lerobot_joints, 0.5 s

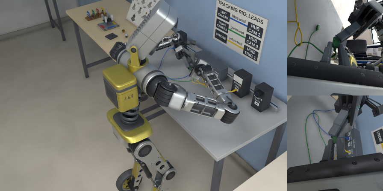R joints 65 38 -75 116 -110 36 -51, 422 57 198, 25 84 -47, 69 19 70, 9. L joints 43 40 -36 94 -65 83 -13, 423 91 191, -22 -87 -44, -68 -19 71, 17. Torso joints 430. Base. Camera -531 -1094 1226, 37 68 -64, 86 -51 -6
{"right_j1.pos": 64.7, "right_j2.pos": 37.7, "right_j3.pos": -74.6, "right_j4.pos": 116.4, "right_j5.pos": -110.2, "right_j6.pos": 36.4, "right_j7.pos": -50.6, "right_grip.pos": 8, "left_j1.pos": 43.2, "left_j2.pos": 39.8, "left_j3.pos": -36.0, "left_j4.pos": 94.2, "left_j5.pos": -65.2, "left_j6.pos": 83.2, "left_j7.pos": -13.3, "left_grip.pos": 16, "t1.pos": 430.1, "forward.pos": 0.0, "left.pos": 0.0, "turn_left.pos": 0.0}

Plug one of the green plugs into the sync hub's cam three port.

{"right_j1.pos": 64.6, "right_j2.pos": 37.7, "right_j3.pos": -74.6, "right_j4.pos": 116.4, "right_j5.pos": -110.4, "right_j6.pos": 36.1, "right_j7.pos": -50.7, "right_grip.pos": 22, "left_j1.pos": 43.2, "left_j2.pos": 39.7, "left_j3.pos": -36.1, "left_j4.pos": 94.3, "left_j5.pos": -65.3, "left_j6.pos": 83.0, "left_j7.pos": -13.1, "left_grip.pos": 7, "t1.pos": 430.1, "forward.pos": 0.0, "left.pos": 0.0, "turn_left.pos": 0.0}
